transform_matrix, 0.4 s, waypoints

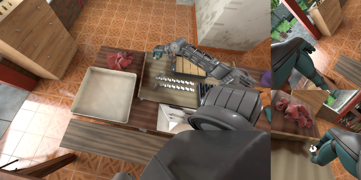R 420 -570 917, 6 0 -100, 100 -1 6, 6, tips 16 32 124, 16 61 125, 7 45 63, -10 43 56. L 422 476 1226, 0 0 -100, -100 0 0, 96, tips 15 12 123, 21 -106 124, 4 -106 125, -13 -107 122. Base. Head -50 68. Camera 196 -44 1562, 24 -29 -93, -77 -64 0
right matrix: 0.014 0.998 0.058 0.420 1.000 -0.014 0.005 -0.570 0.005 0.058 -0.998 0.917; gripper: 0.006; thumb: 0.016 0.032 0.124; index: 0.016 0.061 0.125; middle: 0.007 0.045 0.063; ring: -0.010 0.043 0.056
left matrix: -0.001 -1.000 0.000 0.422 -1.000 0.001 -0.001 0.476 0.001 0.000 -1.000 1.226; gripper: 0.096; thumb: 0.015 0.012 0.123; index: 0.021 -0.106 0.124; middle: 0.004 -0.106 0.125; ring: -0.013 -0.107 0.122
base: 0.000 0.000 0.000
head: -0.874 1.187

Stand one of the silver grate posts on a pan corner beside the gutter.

right matrix: 0.060 0.995 0.074 0.422 0.950 -0.080 0.303 -0.578 0.308 0.052 -0.950 0.917; gripper: 0.000; thumb: 0.017 0.049 0.118; index: 0.018 0.045 0.120; middle: 0.007 0.045 0.062
left matrix: -0.001 -1.000 0.000 0.422 -1.000 0.001 0.000 0.476 0.000 0.000 -1.000 1.226
